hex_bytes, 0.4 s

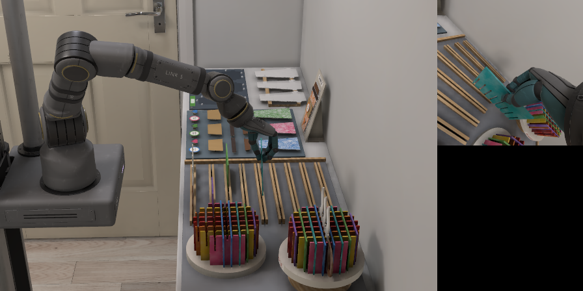R 100 828 1436, 0 100 0, 100 0 3, 0, tips 13 34 105, 18 45 104, 4 44 104. Base. Camera 1811, 0 49 87, 100 0 0

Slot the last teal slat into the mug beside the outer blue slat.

4925567EA7EF7F97E6FFF800800800800800800800800800800800800
